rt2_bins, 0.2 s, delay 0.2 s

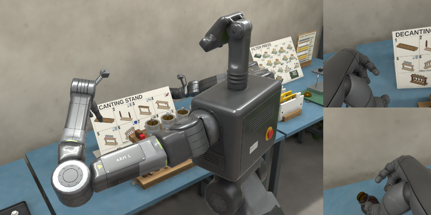R 646 -320 136, 44 75 -50, 86 -50 0, 25, tips 15 19 124, 15 75 125, 7 43 74, -10 40 66, -22 39 60. L 440 232 348, 0 -42 -91, -100 0 0, 26, tips 15 -18 124, 15 -75 126, 6 -43 74, -10 -41 66, -22 -39 59. Base. Camera -460 838 910, 61 -65 -45, -75 -66 -4

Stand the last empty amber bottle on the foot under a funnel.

0 135 141 119 128 128 128 188 128 128 128 128 128 128 128 128 128 128 128 128 128 128 128 128 128 128 128 128 128 186 128 128 128 128 128 128 128 128 128 128 128 128 128 128 128 128 128 128
